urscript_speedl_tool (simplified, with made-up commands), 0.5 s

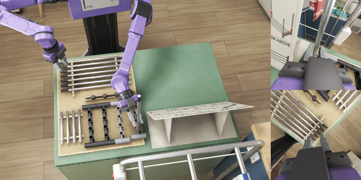R -343 1182 770, 17 98 -10, -50 0 -87, 30. L 20 1248 501, 39 39 -83, -90 0 -43, 23. Base. Camera 1357, 1 88 47, 100 -1 0

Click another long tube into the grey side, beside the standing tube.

right: speedl(in_tool([0.000, 0.000, 0.000, 0.00, 0.00, 0.00]), a=5)
right: rq_move(173)
left: speedl(in_tool([-0.022, -0.003, -0.094, -0.01, -0.04, 0.08]), a=5)
left: rq_move(191)
set_base([0.000, 0.000, 0.000])
